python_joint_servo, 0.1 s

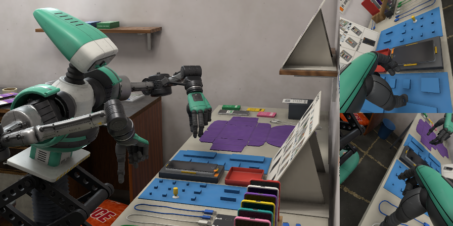R joints 132 89 -103 116 128 -82 -62, 409 -284 107, 1 1 -100, 0 100 1, 70, tips 15 -12 123, 15 103 125, 6 43 74, -10 40 66, -21 39 60. L joints 93 59 -61 116 95 -71 -5, 501 119 114, 0 0 -100, -49 87 0, 50, tips 15 -15 124, 24 -80 126, 7 -80 125, -10 -40 66, -22 -39 59. Torso joints 130. Base. Camera 907 -1483 614, -29 92 -25, 96 29 -2
right.servo_j([2.297, 1.551, -1.799, 2.025, 2.242, -1.438, -1.074])
right.gripper.move(0.070)
right.move_thumb(0.015, -0.012, 0.123)
right.move_index(0.015, 0.103, 0.125)
right.move_middle(0.006, 0.043, 0.074)
right.move_ring(-0.010, 0.040, 0.066)
right.move_little(-0.021, 0.039, 0.060)
left.servo_j([1.628, 1.027, -1.070, 2.022, 1.651, -1.247, -0.084])
left.gripper.move(0.050)
left.move_thumb(0.015, -0.015, 0.124)
left.move_index(0.024, -0.080, 0.126)
left.move_middle(0.007, -0.080, 0.125)
left.move_ring(-0.010, -0.040, 0.066)
left.move_little(-0.022, -0.039, 0.059)
torso.move(0.130)
base.move(0.000, 0.000, 0.000)

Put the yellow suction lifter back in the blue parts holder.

finish()
